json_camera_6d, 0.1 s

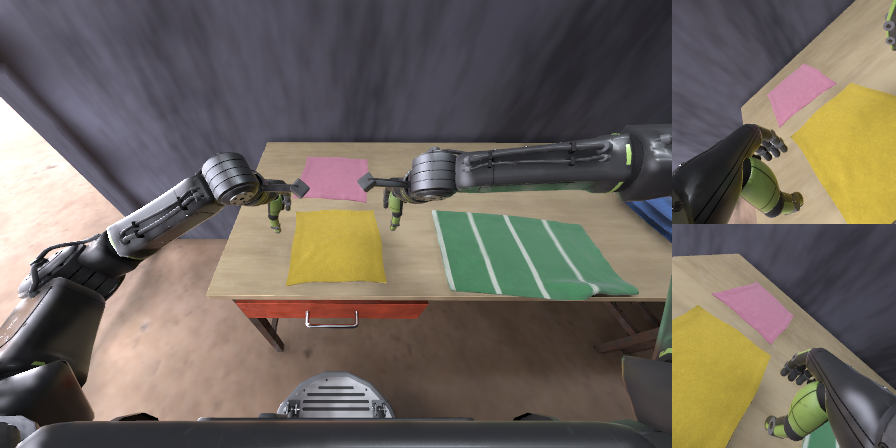R 139 -24 566, 0 66 75, 0 -75 66, 60, tips 15 9 124, 21 84 126, 4 85 125, -12 85 122, -28 87 110. L -136 -18 562, 0 66 75, -10 75 -65, 60, tips 15 -9 124, 21 -84 126, 4 -84 125, -12 -85 121, -27 -87 109. Base. Head 0 49. Camera 1361, 0 -66 -75
{"right": {"position": [0.139, -0.024, 0.566], "rotation": [-1.000, -0.001, 0.002, 0.002, -0.752, 0.660], "gripper": 0.060, "thumb": [0.015, 0.009, 0.124], "index": [0.021, 0.084, 0.126], "middle": [0.004, 0.085, 0.125], "ring": [-0.012, 0.085, 0.122], "little": [-0.028, 0.087, 0.110]}, "left": {"position": [-0.136, -0.018, 0.562], "rotation": [0.995, 0.075, -0.068, -0.101, 0.750, -0.653], "gripper": 0.060, "thumb": [0.015, -0.009, 0.124], "index": [0.021, -0.084, 0.126], "middle": [0.004, -0.084, 0.125], "ring": [-0.012, -0.085, 0.121], "little": [-0.027, -0.087, 0.109]}, "base": [0.000, 0.000, 0.000], "head": [0.000, 0.850]}

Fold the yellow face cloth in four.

{"right": {"position": [0.136, -0.021, 0.571], "rotation": [-1.000, 0.000, 0.002, 0.001, -0.752, 0.660], "gripper": 0.061, "thumb": [0.015, 0.009, 0.124], "index": [0.021, 0.085, 0.126], "middle": [0.004, 0.084, 0.125], "ring": [-0.012, 0.085, 0.122], "little": [-0.028, 0.087, 0.110]}, "left": {"position": [-0.133, -0.015, 0.567], "rotation": [0.995, 0.072, -0.064, -0.097, 0.750, -0.654], "gripper": 0.060, "thumb": [0.015, -0.009, 0.125], "index": [0.021, -0.084, 0.126], "middle": [0.004, -0.085, 0.125], "ring": [-0.012, -0.085, 0.121], "little": [-0.027, -0.087, 0.109]}, "base": [0.000, 0.000, 0.000], "head": [0.000, 0.849]}
